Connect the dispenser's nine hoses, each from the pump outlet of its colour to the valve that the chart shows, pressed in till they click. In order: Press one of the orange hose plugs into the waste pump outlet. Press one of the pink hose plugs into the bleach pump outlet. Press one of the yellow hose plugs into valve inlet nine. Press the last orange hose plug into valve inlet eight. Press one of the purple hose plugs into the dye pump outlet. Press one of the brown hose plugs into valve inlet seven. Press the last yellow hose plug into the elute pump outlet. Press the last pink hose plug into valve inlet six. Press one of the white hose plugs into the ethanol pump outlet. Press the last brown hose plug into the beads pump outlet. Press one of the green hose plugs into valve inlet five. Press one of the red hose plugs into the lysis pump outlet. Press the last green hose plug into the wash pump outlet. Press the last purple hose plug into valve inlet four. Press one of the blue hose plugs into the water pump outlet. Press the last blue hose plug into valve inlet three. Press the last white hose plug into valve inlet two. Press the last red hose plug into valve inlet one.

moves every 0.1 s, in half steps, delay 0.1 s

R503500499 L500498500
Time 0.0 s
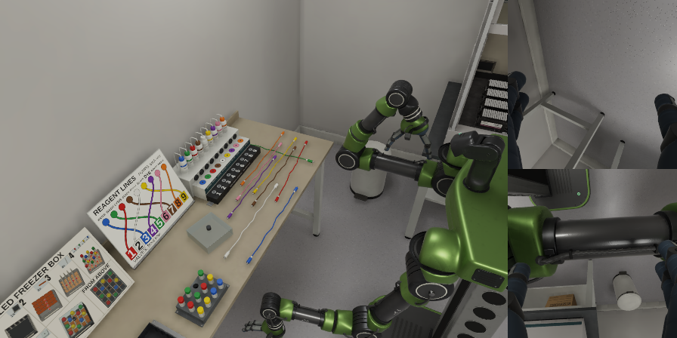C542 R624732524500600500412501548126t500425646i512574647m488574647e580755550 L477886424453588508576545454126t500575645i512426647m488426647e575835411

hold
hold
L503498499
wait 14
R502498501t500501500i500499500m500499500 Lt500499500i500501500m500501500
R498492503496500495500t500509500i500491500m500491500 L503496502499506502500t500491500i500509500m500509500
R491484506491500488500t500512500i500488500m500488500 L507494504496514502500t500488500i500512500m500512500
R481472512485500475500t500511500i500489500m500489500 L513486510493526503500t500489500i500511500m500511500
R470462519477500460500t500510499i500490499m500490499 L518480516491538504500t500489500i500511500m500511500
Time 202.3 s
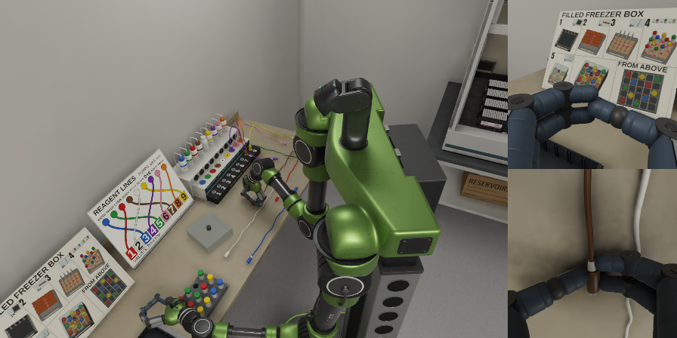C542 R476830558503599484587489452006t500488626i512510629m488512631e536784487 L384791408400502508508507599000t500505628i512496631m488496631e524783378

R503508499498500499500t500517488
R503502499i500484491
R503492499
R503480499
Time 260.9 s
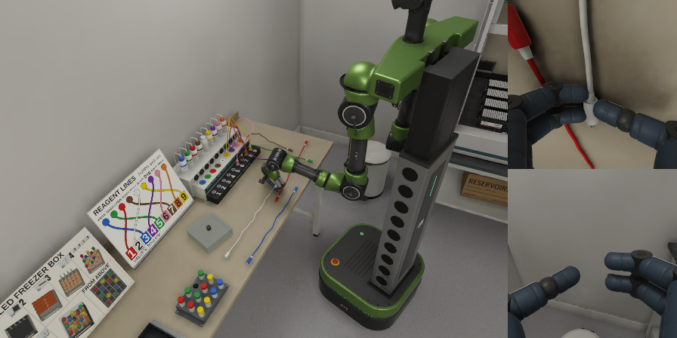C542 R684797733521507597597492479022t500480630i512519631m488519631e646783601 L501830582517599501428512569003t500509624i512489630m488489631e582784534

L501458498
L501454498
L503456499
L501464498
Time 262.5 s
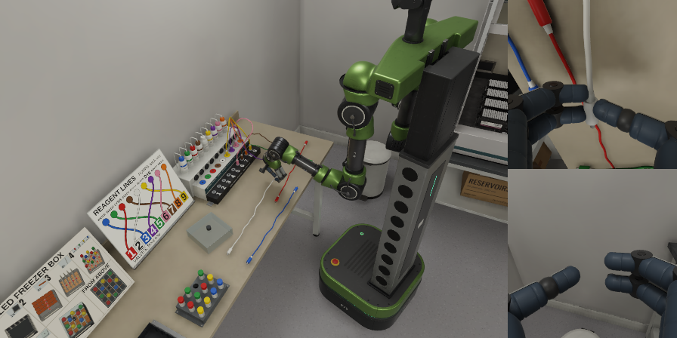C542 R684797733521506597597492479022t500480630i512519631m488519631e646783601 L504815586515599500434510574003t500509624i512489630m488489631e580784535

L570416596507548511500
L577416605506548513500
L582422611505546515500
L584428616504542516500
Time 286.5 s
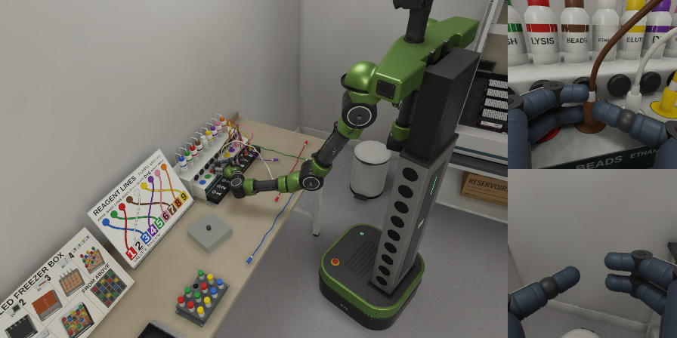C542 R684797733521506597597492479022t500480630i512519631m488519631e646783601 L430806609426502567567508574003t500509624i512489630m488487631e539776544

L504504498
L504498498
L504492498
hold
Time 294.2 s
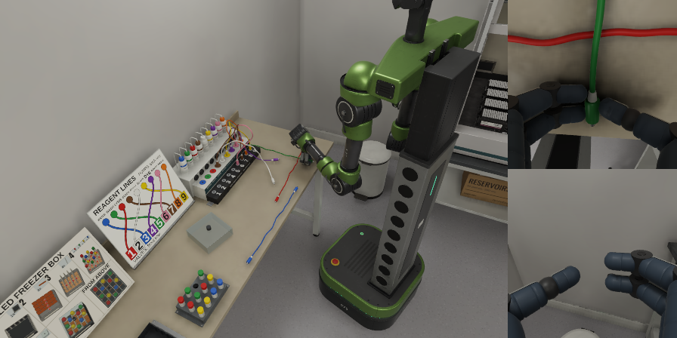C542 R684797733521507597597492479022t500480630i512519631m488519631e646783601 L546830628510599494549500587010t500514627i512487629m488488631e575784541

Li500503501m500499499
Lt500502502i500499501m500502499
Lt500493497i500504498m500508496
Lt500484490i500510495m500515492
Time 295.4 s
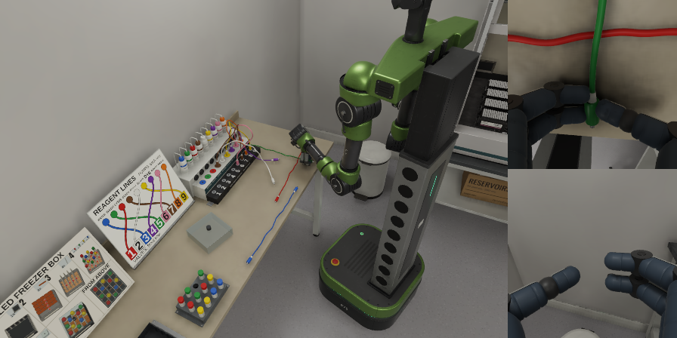C542 R684797733521507597597492479022t500480630i512519631m488519631e646783601 L546830627510599493549501587004t500511625i512490628m488489630e575784541

L501454498
L501454498
L501460498
L501470498
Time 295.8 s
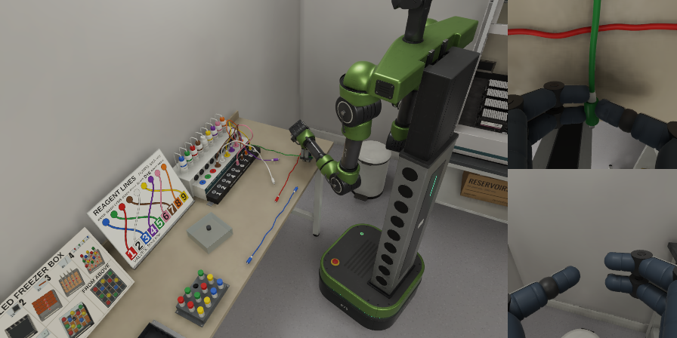C542 R684797733521506597597492479022t500480630i512519631m488519631e646783601 L546823627510599493549501587004t500511625i512490629m488489630e574784542

hold
L499490497
hold
hold
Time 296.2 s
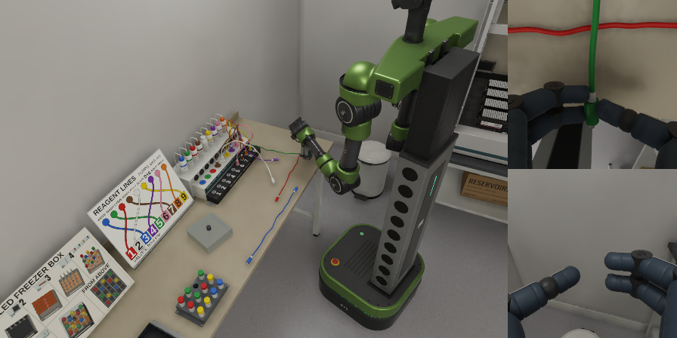C542 R684797733521507597597492479022t500480630i512519631m488519631e646783601 L546820627510599493549501587004t500511625i512490629m488489630e574784542

hold
L501490498
L503478499
L502458501502502501500
L504440505503504502500
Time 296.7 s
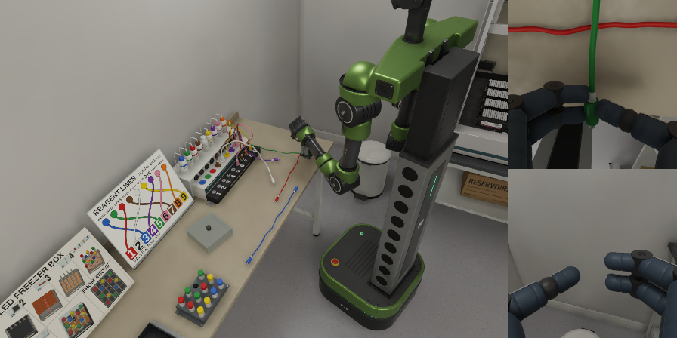C542 R684797733521507597597492479022t500480630i512519631m488519631e646783601 L546818627510599493549501587004t500511625i512490629m488489630e574784543

L508422510510510503500
L512410519516520508500
L520408529527532514500
L527410540536542517500
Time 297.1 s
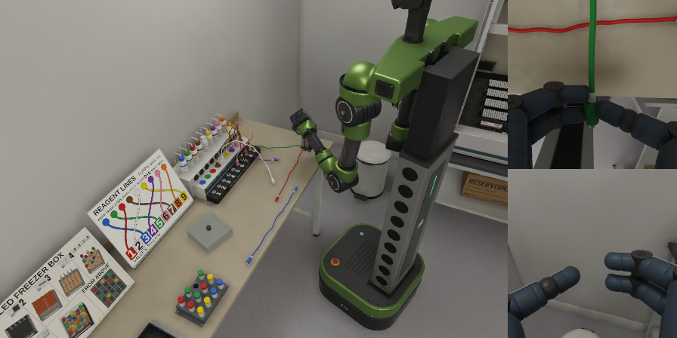C542 R684797733521506597597492479022t500480630i512519631m488519631e646783601 L547806629507600498555497584004t500511625i512490629m488489630e572784545

L536414552546550521500
L541416560553556525500
L542416565559558526500
L543416568561560527500
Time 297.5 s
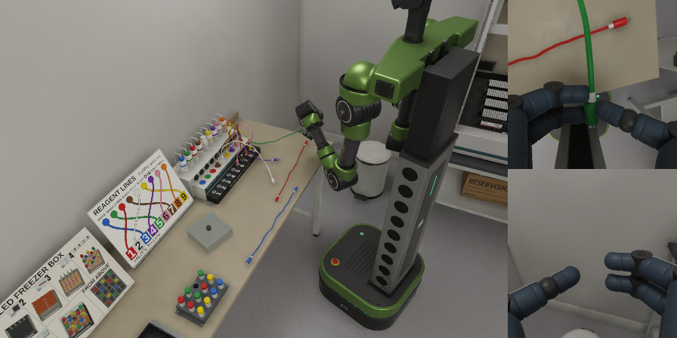C542 R684797733521507597597492479022t500480630i512519631m488519631e646783601 L553793638498597523576487563004t500511624i512490629m488489630e572784547

L542414570562558528500
L541412572564556529500
L536410571567554529500
L530408570568552530500
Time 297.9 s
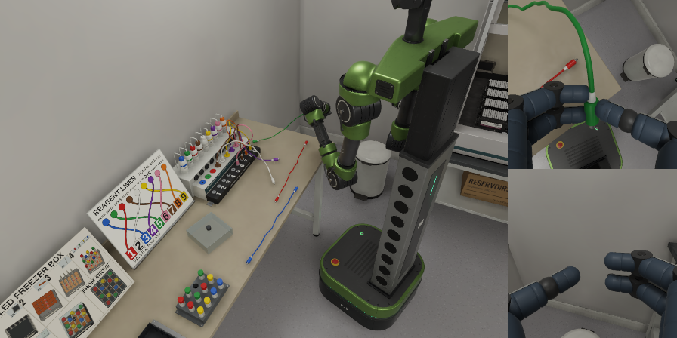C542 R684797733521507597597492479022t500480630i512519631m488519631e646783601 L559779651496583555594485531004t500511624i512490629m488489630e572783548

L520408564571548529500
L506410555573544530500
L483416539573536530500
L461426521572526532500
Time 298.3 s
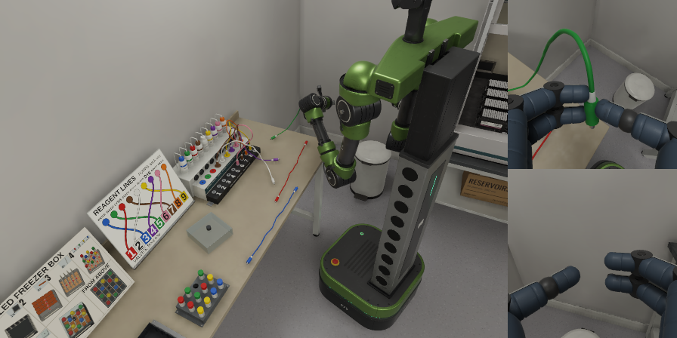C542 R684797733521507597597492479022t500480630i512519631m488519631e646783601 L562764662503556583600495501004t500511624i512490629m488489630e571783550

L434444493568514530500
L413462470562502528500
L393484445553492525500
L380502427541482520500
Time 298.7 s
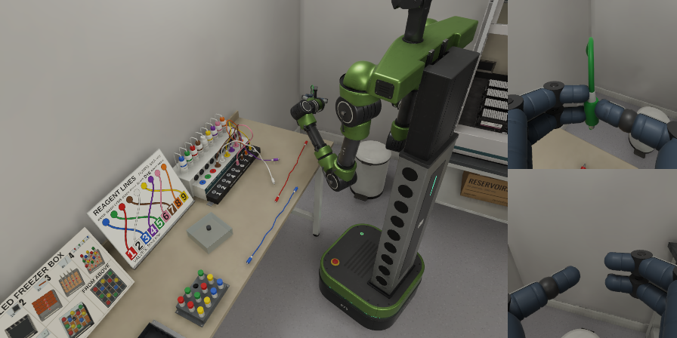C542 R684797733521507597597492479022t500480630i512519631m488519631e646783601 L552755662503524597599512494004t500511624i512489629m488489630e571783547

L377518414531474514500
L377530406523468509500
L381540402516464505500
L382546401510462503500
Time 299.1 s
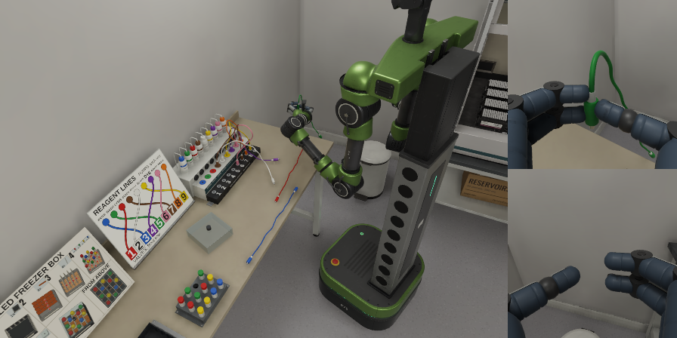C542 R684797733521506597597492479022t500480630i512519631m488519631e646783601 L531757649489506599598519510004t500510624i512489629m488489630e576784537

L385550400506462501500
L385552400505462499500
L388554399504462498500
L388556399502462497500
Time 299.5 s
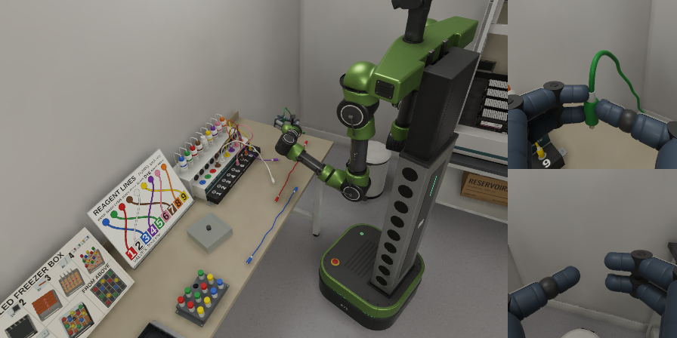C542 R684797733521506597597492479022t500480630i512519631m488519631e646783601 L512765633469502595594519530004t500510624i512489629m488489630e584784533

L391558399502462497500
L390560400501462494500
L391562399501464494500
L392562400501464494500
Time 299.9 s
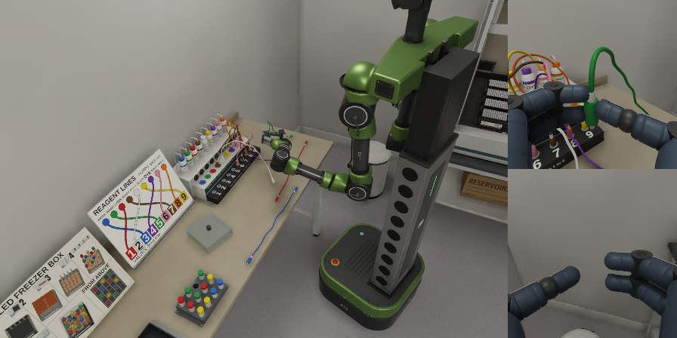C542 R684797733521506597597492479022t500480630i512519631m488519631e646783601 L494774617451501587586516548004t500510624i512489629m488489630e587784533

L392562400501466494500
L393564402501466494500
L397564412501470491500
L405564426502474492500
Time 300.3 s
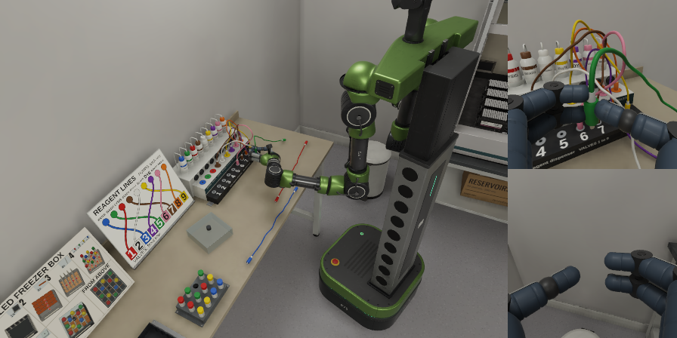C542 R684797733521506597597492479022t500480630i512519631m488519631e646783601 L476784602436502577576513563004t500510624i512489629m488489630e585784536

L414562453501478494500
L424564482500482496500
L432566520
L440566548
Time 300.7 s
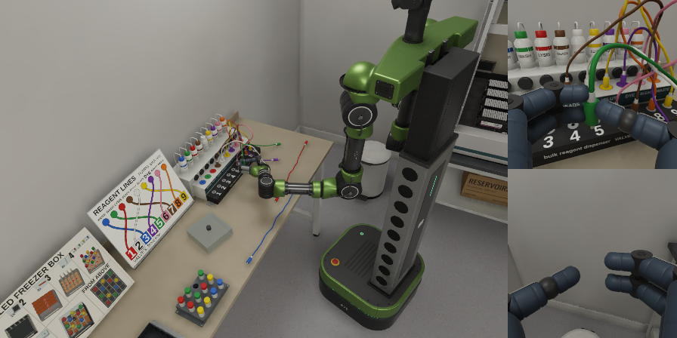C542 R684797733521506597597492479022t500480630i512519631m488519631e646783601 L462795594428504569569510572004t500510624i512489629m488489630e577784537

L449564565
L454560568
L464550560500498500500
L471540548
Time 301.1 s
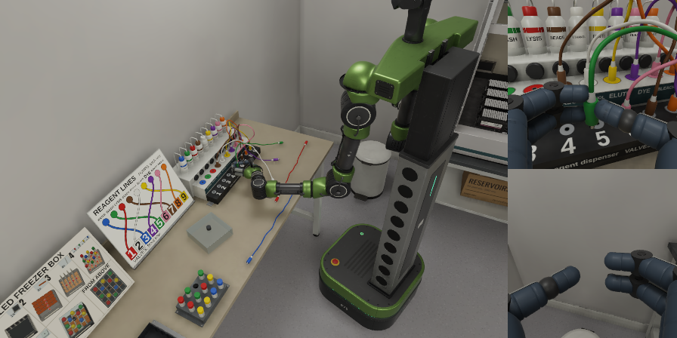C542 R684797733521507597597492479022t500480630i512519631m488519631e646783601 L453805604427504568568510573004t500510624i512489629m488489631e567784538

L481528531t500484490i500515490m500518488
L489516519
L495508509
hold
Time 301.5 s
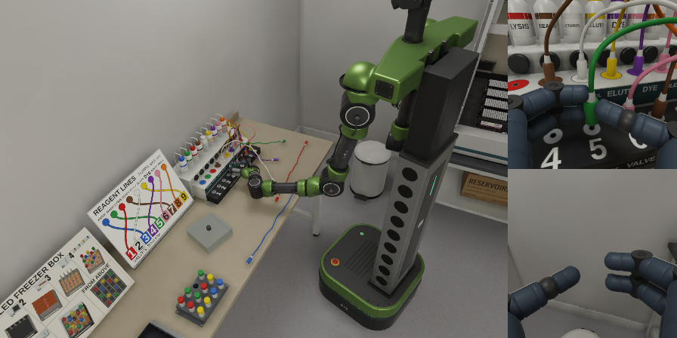C542 R684797733521506597597492479022t500480630i512519631m488519631e646783601 L450810609426504567567510573004t500510624i512489629m488489631e561783540

L500500500
hold
hold
hold
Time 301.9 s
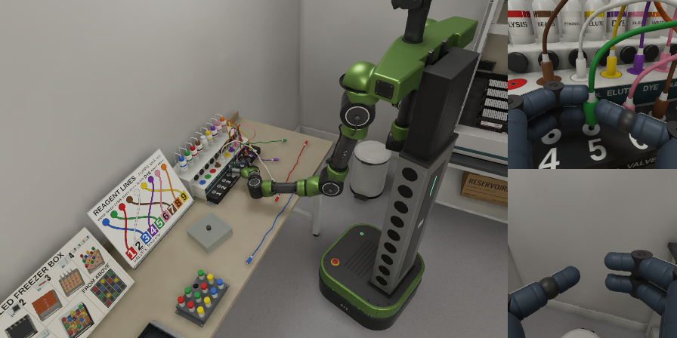C542 R684797733521506597597492479022t500480630i512519631m488519631e646783601 L450810610426504567567510573004t500510624i512489629m488489631e560783541

hold
hold
L496504502497500498500
L491510506495500497500
L489514507
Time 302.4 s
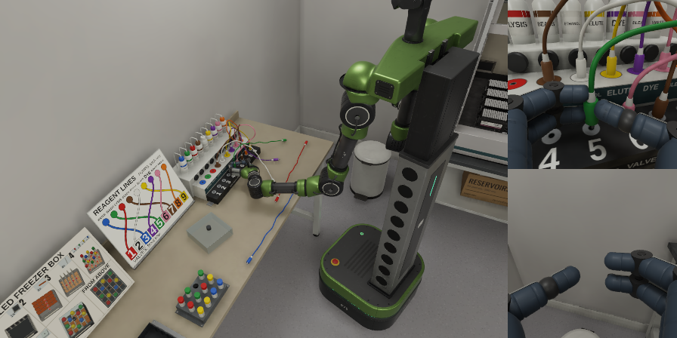C542 R684797733521506597597492479022t500480630i512519631m488519631e646783601 L450810610426505567567510573004t500510624i512489629m488489631e560783541

L489514507
L491514506
L494510506
L498510503
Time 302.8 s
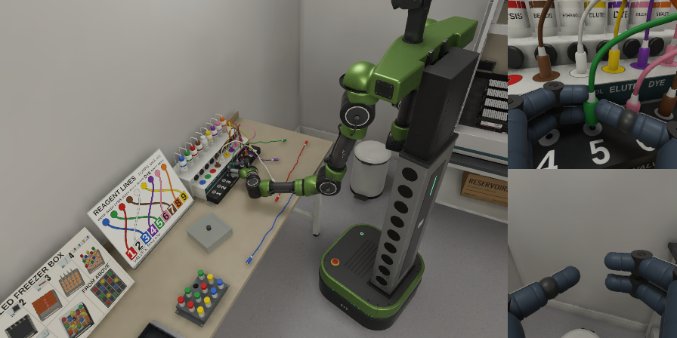C542 R684797733521506597597492479022t500480630i512519631m488519631e646783601 L448813611426507567568511573004t500510624i512489629m488489631e557782542

L500510500
L501516498
L501520498
L501528498
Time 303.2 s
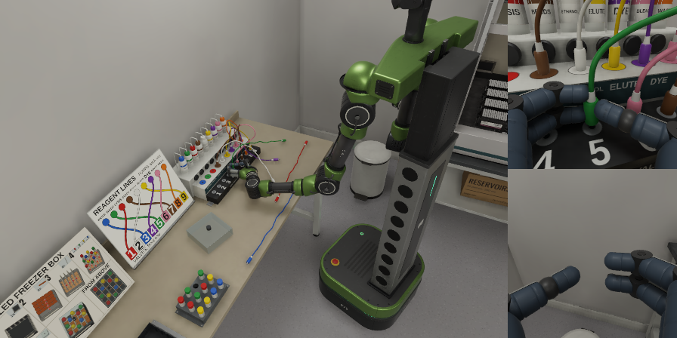C542 R684797733521506597597492479022t500480630i512519631m488519631e646783601 L447814612426506567568511573004t500510624i512489629m488489631e556782542

L501534498
L501538498
L501540498499500497500
L501536498
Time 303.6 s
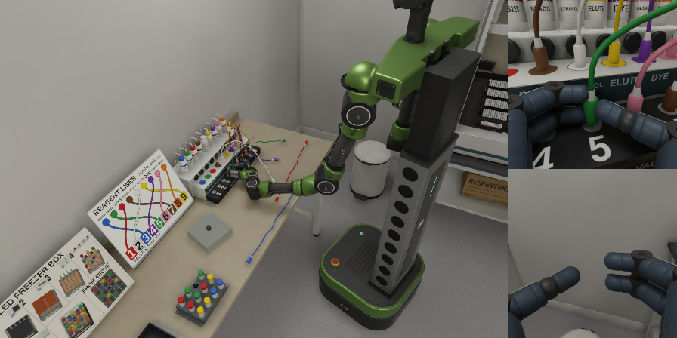C542 R684797733521506597597492479022t500480630i512519631m488519631e646783601 L447816612426506567567511573004t500510624i512489629m488489631e555781542

L501530498
L501520498
L501508498
L501500498
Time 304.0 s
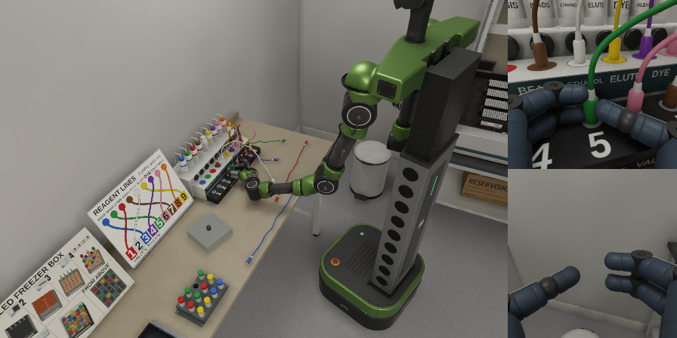C542 R685797733521506597598492479022t500480630i512519631m488519631e646783601 L447816612426506567567511573004t500510624i512489629m488489631e554781542

L501496498
L501494498
hold
hold
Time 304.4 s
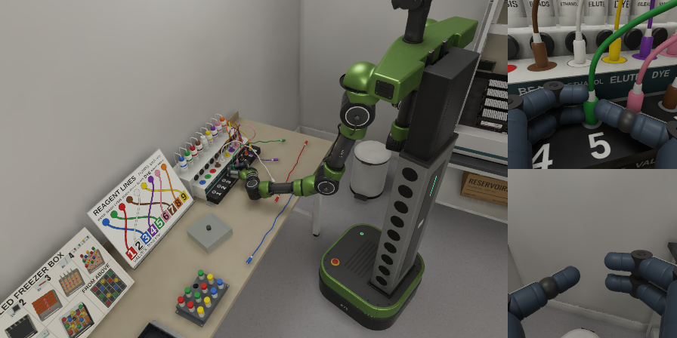C542 R684797733521506597597492479022t500480630i512519631m488519631e646783601 L447816612426507567568511573004t500510624i512489629m488489631e556782542

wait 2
Lt500490495i500510494m500513492
Lt500501501i500500498m500502497
Lt500509505i500493501m500493500
Lt500510505i500492501m500492500
Lt500510505i500492501m500492500
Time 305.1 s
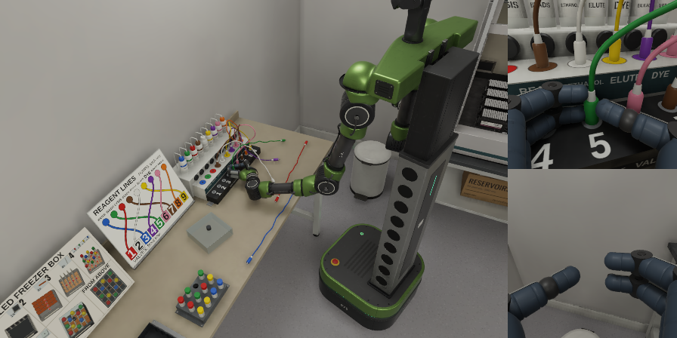C542 R684797733521506597597492479022t500480630i512519631m488519631e646783601 L447816612426507567568510573008t500512625i512487629m488487630e556782542

Lt500505502i500496501m500496500
Lt500501500m500499500
hold
L505498496m500501500
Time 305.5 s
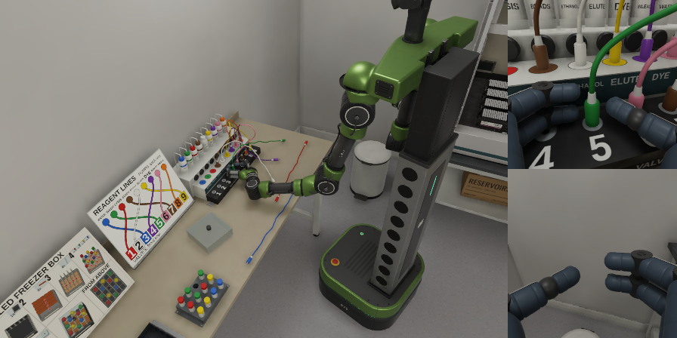C542 R684797733521506597597492479022t500480630i512519631m488519631e646783601 L447815612426507567568510573024t500521630i512481631m488480631e556782542

L510496492
L518488483
L525480471
L533466457
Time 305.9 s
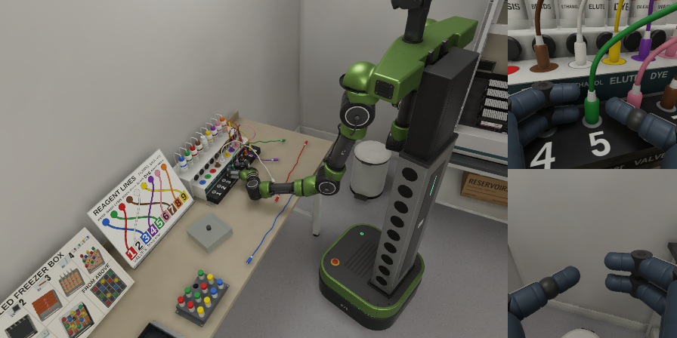C542 R684797733521506597597492479022t500480630i512519631m488519631e646783601 L448815611426507567568510573023t500521629i512480631m488481630e557782541

L541452443
L549440434
L556432431498502503500
L561432441494504510500
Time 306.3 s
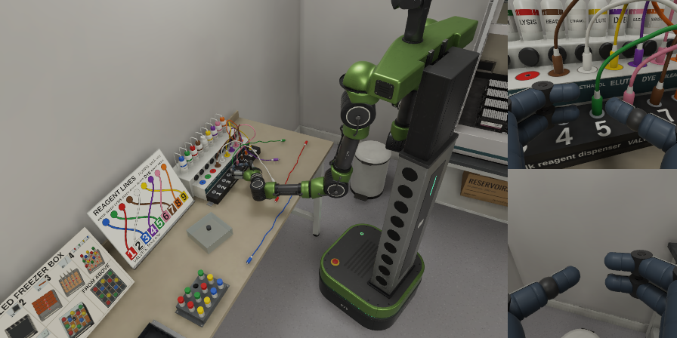C542 R684797733521506597597492479022t500480630i512519631m488519631e646783601 L454809603426507567568510573023t500521629i512480631m488481630e566784539

L565436458487508518500
L568448485480514530500
L569460509472520539500
L572474536464526551500
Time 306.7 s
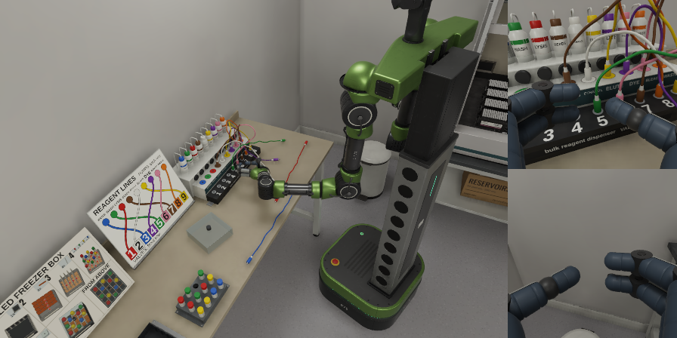C542 R684797733521506597597492479022t500480630i512519631m488519631e646783601 L464799595429506570569520569023t500521629i512480631m488481630e577784537

L575484555460532558500
L577490566460536562500
L581492568459540564500
L582494569461542565500
